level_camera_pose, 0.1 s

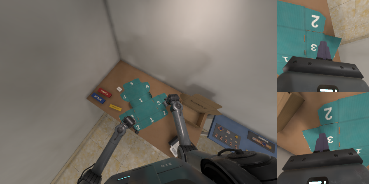R 267 897 214, 0 100 0, -89 0 -46, 0. L -65 897 42, 0 100 0, -89 0 -46, 0. Base. Camera 969, 0 93 36, 100 0 0
R567724303500600500411500454000 L484724260500600500411500454000 B500500500

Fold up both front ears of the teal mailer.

R575730296500600500411500454000 L485730250500600500411500454000
